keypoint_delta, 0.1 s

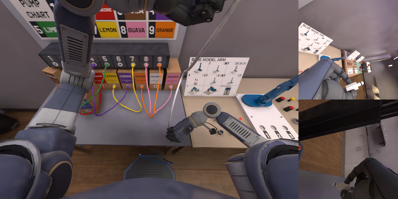R 103 551 160, -57 79 23, -53 -13 -84, 4, tips 15 33 124, 16 60 125, 7 44 69, -10 40 61, -21 39 55. L 143 13 219, 89 -17 -41, -45 -42 -79, 4, tips 18 -33 124, 16 -60 125, 7 -45 63, -11 -43 56, -22 -42 50. Base. Head 0 55. Camera 1449, 0 82 57, 100 0 0

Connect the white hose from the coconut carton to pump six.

R466464522559532480559535491t502517495i502483494m500500498r500500498l500500498 L475521496512516517504513511t502485495i502513495m500500500r500500500l500500500 B500500500 E500500
